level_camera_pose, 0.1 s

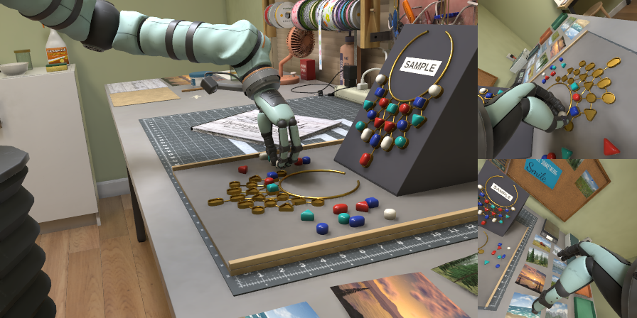R 23 -39 451, 0 100 0, 100 0 -10, 81, tips 13 -10 103, 18 89 104, 3 90 105. L 48 244 753, 0 100 0, -56 0 83, 9, tips 13 -28 104, 18 -49 105, 3 -49 106. Camera 286, -2 30 95, 100 7 0
R506490363500600500600500490081t500500500i500500500m500500500 L512561438500600500444500583009t500500500i500500500m500500500

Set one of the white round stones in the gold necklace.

L513562440500600500449500586000t500495498i500502500m500501499
